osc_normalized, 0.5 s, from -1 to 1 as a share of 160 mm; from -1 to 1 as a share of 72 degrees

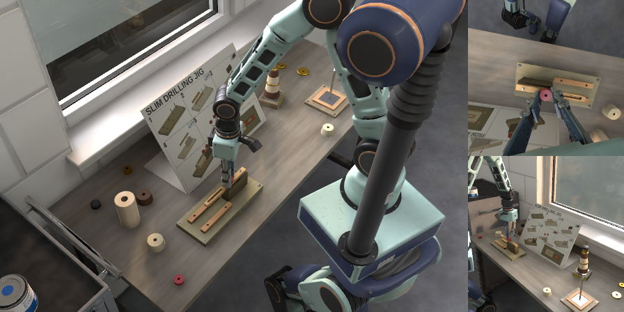R 332 233 109, 0 0 -100, -72 69 0, 26. Base. Camera -426 661 1135, 59 -35 -73, -51 -86 0

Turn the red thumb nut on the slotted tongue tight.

[-0.003, 0.002, -0.001, 0.006, 0.002, -0.783, 0.77, 0.000, 0.000, 0.000]
